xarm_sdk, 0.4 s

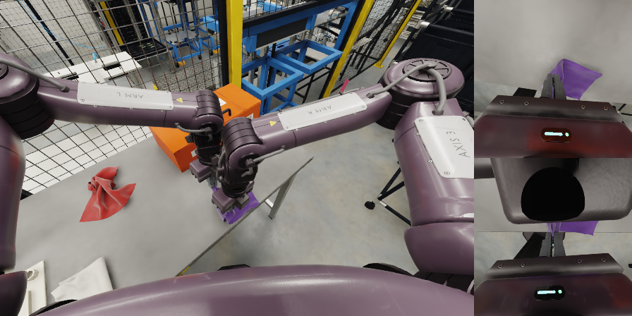R 339 -7 99, -2 11 -99, 61 -79 -10, 4. L 424 45 100, -13 4 -99, 57 -81 -11, 3. Base. Head -6 53. Camera 130 -6 621, 60 -6 -80, -10 -100 0
right.set_servo_cartesian([338.6, -7.3, 99.4, -174.2, -3.1, 37.4])
right.set_gripper_position(27)
left.set_servo_cartesian([423.5, 45.2, 100.2, -173.7, 5.0, 35.8])
left.set_gripper_position(21)
base.move(0.0, 0.0, 0.0)
head.move(-5.6, 52.7)

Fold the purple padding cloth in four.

right.set_servo_cartesian([355.2, -34.0, 89.2, -172.1, -3.7, 36.9])
right.set_gripper_position(0)
left.set_servo_cartesian([439.6, 17.2, 91.9, -172.0, 4.9, 35.9])
left.set_gripper_position(0)
base.move(0.0, -0.1, 0.0)
